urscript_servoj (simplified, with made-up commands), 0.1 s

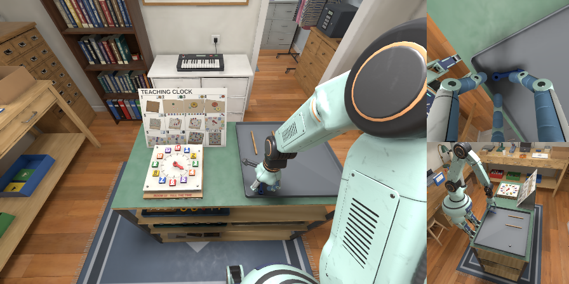R joints -2 21 131 -1 22 58, 353 10 62, 0 0 -100, 56 -83 0, 46, tips 0 -31 147, 26 16 147, -27 16 147. Torso joints 304. Base. Head 0 50. Camera 47 210 702, 64 0 -77, 0 -100 0
servoj([-0.0295, 0.3697, 2.2864, -0.0160, 0.3872, 1.0152])
rq_move(173)
set_thumb([0.000, -0.031, 0.147])
set_index([0.026, 0.016, 0.147])
set_middle([-0.027, 0.016, 0.147])
set_torso([0.304])
set_base([0.000, 0.000, 0.0000])
set_head([0.0004, 0.8728])

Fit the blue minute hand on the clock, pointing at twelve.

servoj([-0.0326, 0.3876, 2.2880, -0.0182, 0.3672, 0.9594])
set_index([0.027, 0.016, 0.147])
set_head([0.0016, 0.8731])
